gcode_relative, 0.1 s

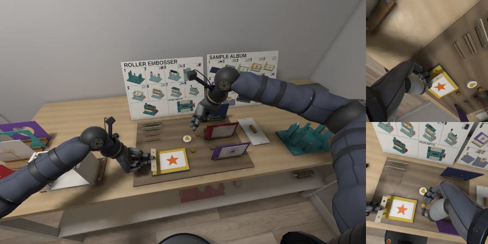R 506 -127 151, -39 45 -80, 84 -19 -51, 18, tips 15 30 124, 24 63 125, 6 64 125, -10 40 66, -22 39 60. L 447 60 60, -1 -91 -41, 0 -41 91, 0, tips 15 -42 124, 24 -54 125, 7 -53 125, -10 -43 56, -22 -42 51. Base. Head -10 46. Camera 129 -14 575, 69 -12 -72, -17 -98 0

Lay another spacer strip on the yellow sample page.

T1 G91 G1 X-6.0 Y-13.1 Z1.7 A0.1 B-2.0 C0.5 S18.1
T2 G91 G1 X0.9 Y-0.2 Z-3.0 A-0.1 B-0.5 C0.0 S0.6
